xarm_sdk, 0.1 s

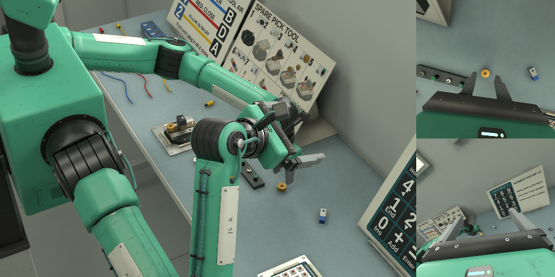R 435 -425 1359, 90 18 -40, 4 -94 -34, 110. L 607 -131 940, 11 1 -99, 13 -99 0, 42. Base. Camera -122 -1189 2125, 33 69 -64, 89 -45 -2
right.set_servo_cartesian([435.0, -425.4, 1359.2, -140.2, -58.3, -33.2])
right.set_gripper_position(850)
left.set_servo_cartesian([607.3, -131.0, 939.6, -180.0, -6.4, 7.4])
left.set_gripper_position(326)
base.move(0.0, 0.0, 0.0)

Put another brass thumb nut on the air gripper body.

right.set_servo_cartesian([434.7, -425.6, 1359.2, -140.2, -58.4, -33.2])
left.set_servo_cartesian([607.0, -131.3, 931.5, -179.9, -0.3, 6.9])
